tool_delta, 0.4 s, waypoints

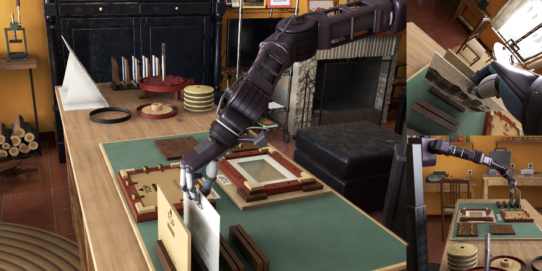R 1 400 731, 0 100 0, -94 -1 -35, 0, tips 13 35 104, 20 45 105, 7 44 105, -8 33 49, -18 34 44. Base. Camera 568, 1 35 94, 100 -2 0

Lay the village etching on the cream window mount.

R500500476500500500500t502515494i498494498m498493496r500501499l500500500 B500500500
